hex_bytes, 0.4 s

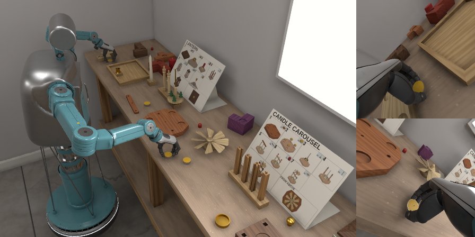R -45 1064 1174, 0 100 0, 95 0 30, 32, tips 15 21 124, 21 67 126, 4 69 125. L -492 1064 2183, 0 100 0, -89 0 -47, 32, tips 15 -21 124, 21 -67 126, 4 -69 125. Base. Camera 1084, 0 59 81, 100 0 0

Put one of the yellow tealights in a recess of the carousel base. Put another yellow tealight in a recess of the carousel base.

800800772800800800D3C80D8247F17F97C97EB7FF7C37EF7FF801768800800800D368017D47F37F982F7F28008337EE800800800
